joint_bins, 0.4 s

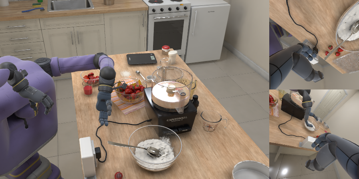R joints 135 24 -82 123 -86 88 -92, 364 -26 261, 0 0 -100, 97 26 0, 44, tips 17 11 106, 26 70 106, 7 70 106. L joints 102 44 -78 95 -72 60 10, 597 113 213, 61 -77 -16, 37 10 92, 49, tips 17 -8 106, 26 -73 107, 7 -73 107. Torso joints 296. Camera 1150 -587 948, -42 72 -55, 86 51 0

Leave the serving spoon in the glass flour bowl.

128 128 128 128 128 128 128 135 128 128 128 128 128 128 128 128 128 142 128 128 138 130 132 145 154 128 128 128 128 128 128 128 128 128 128
